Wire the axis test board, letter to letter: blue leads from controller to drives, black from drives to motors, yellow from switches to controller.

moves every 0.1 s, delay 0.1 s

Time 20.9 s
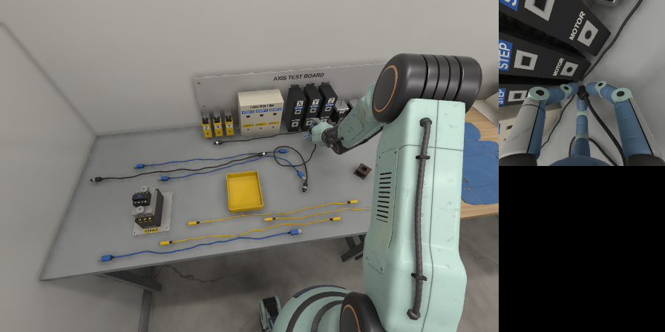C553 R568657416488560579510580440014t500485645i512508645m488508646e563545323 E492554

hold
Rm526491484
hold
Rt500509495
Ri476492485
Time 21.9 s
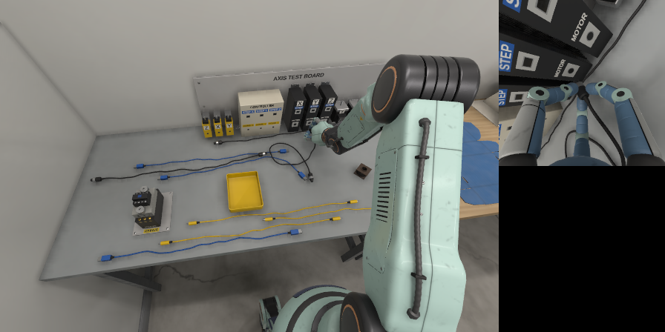C553 R568657418487558580510581443014t500485645i512508645m487508646e564547324 E492554

R502500510505499500500
R500500507503499500500
R499500505
R500500505
R500500504t500508496
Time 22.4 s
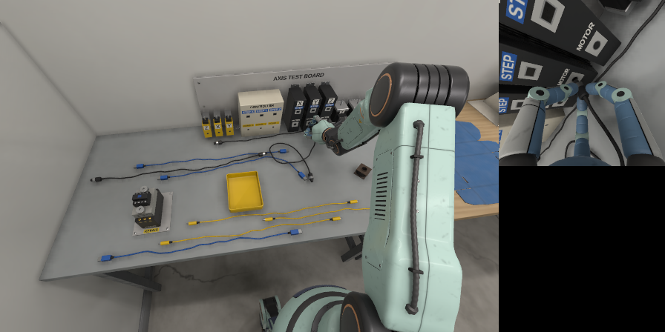C553 R569657423485553584510585448014t500485645i512508645m487508646e565550325 E492554

R499500504
R499500504
R499500505i477492486
R499500506
Rm526491484
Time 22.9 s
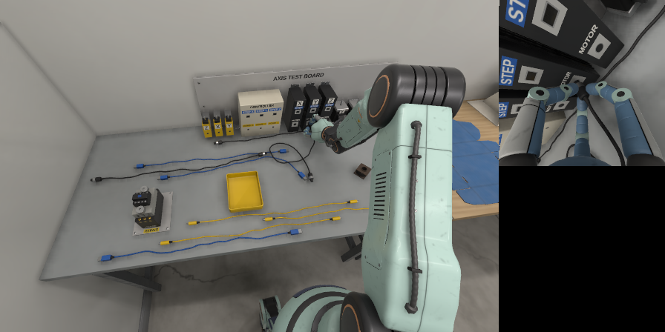C553 R569657424486553584510585448014t500486644i512509645m488508646e565551326 E492554

hold
hold
Rt500511495i471488480m531487477
Rt500521488i462481466m540481463
R499500504t500523486i461480463m541480460
R499500506m541480459
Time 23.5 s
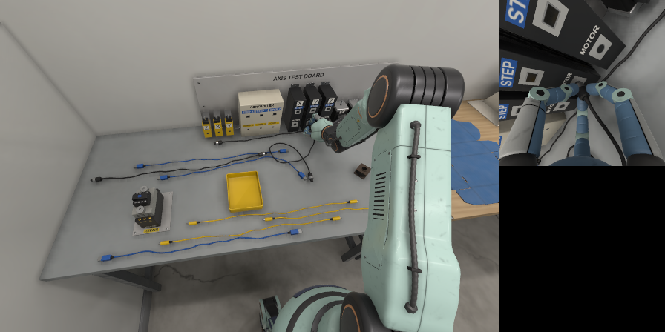C553 R569657425486553584510585448013t500487644i512509645m488508646e565551326 E492554

R499500507
R498500508t500521487i461481464m540480462
R498501509t500520487i462481465
R498501510
R498500511
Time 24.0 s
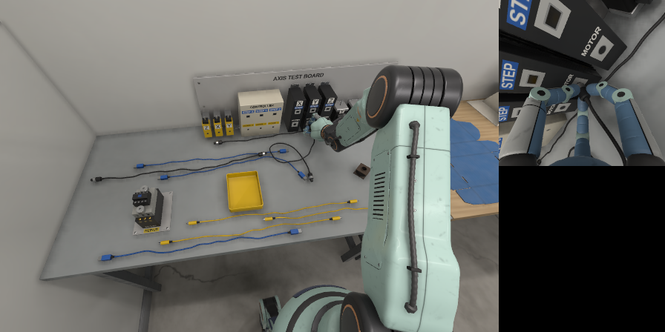C553 R568657426486553583510585448012t500488643i512510645m488509645e565552327 E492554

R498500511t500524483i465476466m537476464
R498500510
R498500511
hold
hold
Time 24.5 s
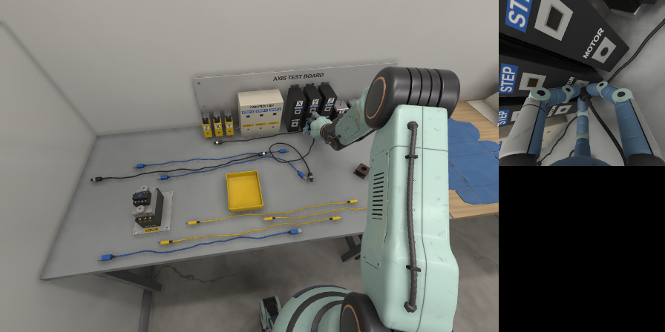C553 R568657428486553583510584447012t500489642i512510645m488509645e564552328 E492554

R498500508t500512493i479486487m522486486
R499500505t500500501i499500500m501500500
R499500503t500498500i501501500m499501500
R499501500t500496500i503501500m497501500
R500502497t500491502i505501500m494503500
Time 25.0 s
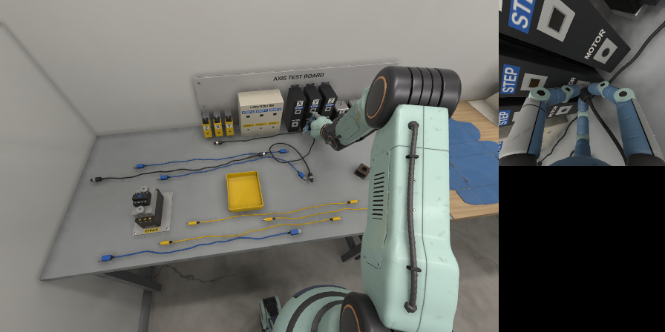C553 R568656427486553584510585448017t500487642i515511646m486511646e565552326 E492554

R500501496t500487503i507502500m492503500
R501499496t500486504i506501501m494502500
R501496495t500486504m497500500
R501491490t500488504
R502486483500499499500t500490503
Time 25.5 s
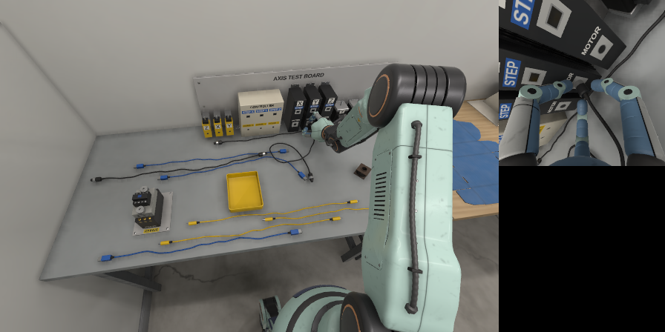C553 R569655423485553584510585448037t500470647i522512646m479513646e565549325 E492554

R501484475499494497500t500500501
R500485470500488494500t500506499
R499489474501482490500t500508499
R499493480503477488500t500508499i496498500m503498500
R499496485504475488500t500506499
